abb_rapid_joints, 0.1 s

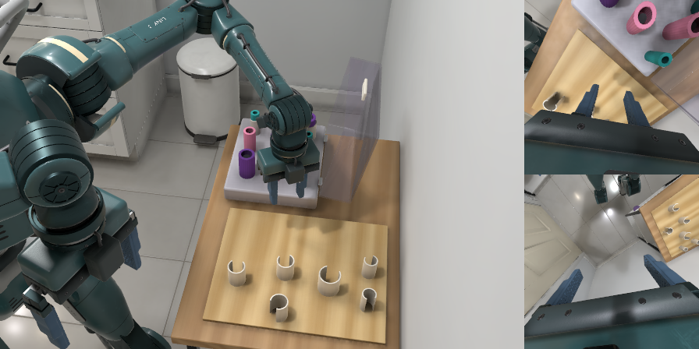R joints 141 26 -109 89 -45 97 -122, 404 -103 443, 0 0 -100, 0 100 0, 110. L joints 109 83 -122 113 87 -78 -10, 366 408 109, -1 1 -100, 64 77 0, 46. Torso joints 402. Base. Camera 765 -342 1040, -36 59 -72, 86 52 0
T_ROB_R: MoveAbsJ [141.3,25.7,-109.3,88.7,-45.1,97.4,-121.9], vmax, fine, tool0;
T_ROB_R: g_MoveTo 110.0;
T_ROB_L: MoveAbsJ [108.7,83.2,-121.5,113.3,86.6,-77.8,-10.1], vmax, fine, tool0;
T_ROB_L: g_MoveTo 45.7;
Set_torso [402.4];
Set_base [0.0,0.0,0.0];

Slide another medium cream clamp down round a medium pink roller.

T_ROB_L: MoveAbsJ [105.3,74.0,-120.8,111.7,87.8,-74.1,-4.3], vmax, fine, tool0;
Set_base [-0.2,0.0,0.0];
